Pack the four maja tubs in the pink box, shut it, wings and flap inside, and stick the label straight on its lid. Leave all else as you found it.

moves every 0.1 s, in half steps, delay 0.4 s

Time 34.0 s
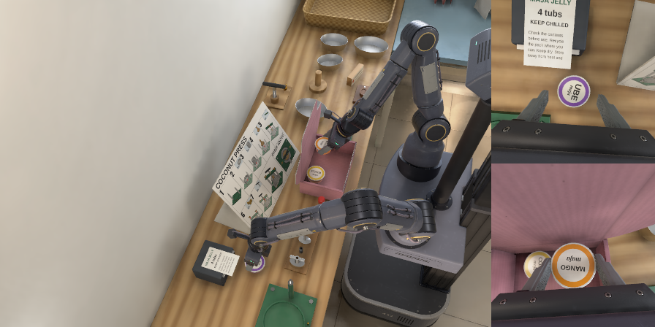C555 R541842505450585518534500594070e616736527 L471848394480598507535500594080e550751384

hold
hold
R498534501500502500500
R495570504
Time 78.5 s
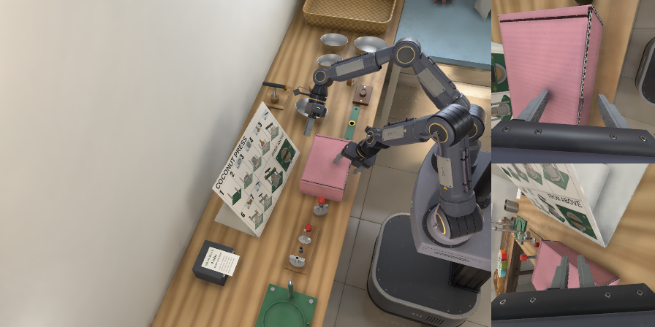C555 R526839516467565431486568572014e616768546 L561852485459590515585543469081e616738437

R532484499515478512500 L478428470501500502460e502474429
R538480499517472513500 L460422451501500504461
R536482499517472513500 L442438436501500504500
R534486500517472513500 L427456429502500506500
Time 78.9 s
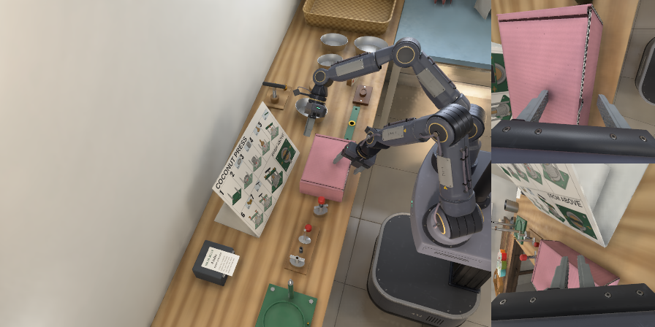C555 R527839516468566432484567572014e617767546 L560851484460590514585543469080e615737434

R537486501518472515500 L422468427502500506500
R537484503518472515500 L424476426502498506500
R538486505517472513500 L421478425502498506500
R538488505517470513500 L418480422502500506500
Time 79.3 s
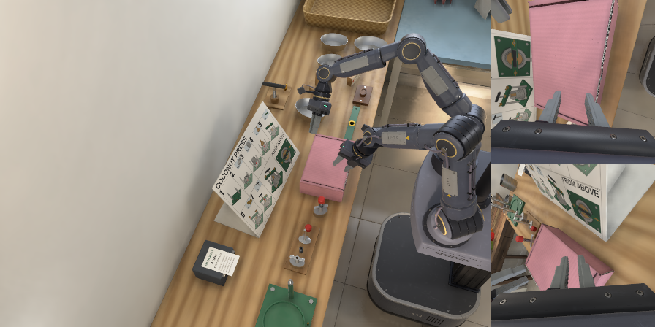C555 R534836516475571435463556575014e621762545 L550836473457589516584545469036e613733416

R539488507517470513500 L420482421502500506500
R539490507517472513500 L423484424503500508500
R539490507517474513500 L421486425503500508500
R538490510517472513500 L420488423502500506500
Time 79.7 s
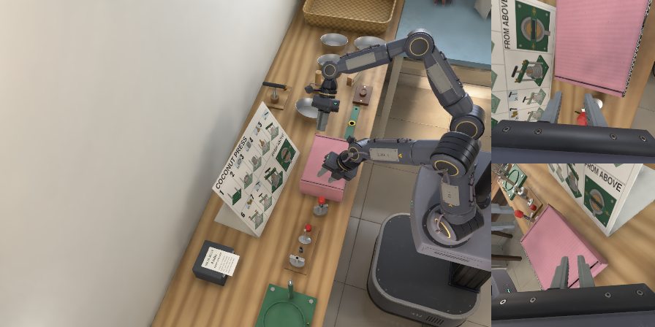C555 R542833517480577440443541571014e627757545 L533831457454587517582549470036e608734405

R536492510517474513500 L420488421502500506500
R523496504512484508500 L420488421500500506500
R509496501 L422490420500500506500
R502498499500498500500 L422492422502500506500
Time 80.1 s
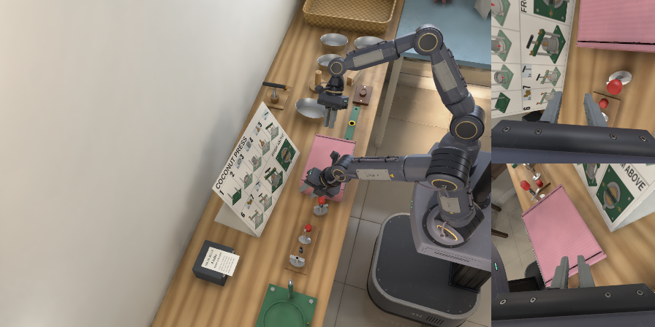C555 R550831519484583446425525562014e633752544 L515828440450585518580553471036e602736397

L422494420503500508500
L422496420503500508500
L422498420503500508500
L422504420
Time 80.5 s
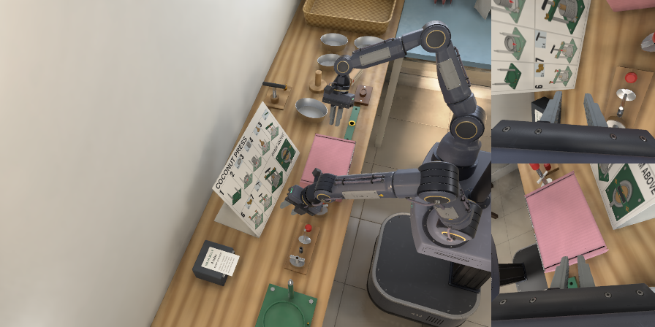C555 R554830520485586450418517555014e635750543 L498826423447583519578556471036e594741390

L425510419502500506500e448550474
L426522421503500508500
L431534429503500508500
L435556441502498506500
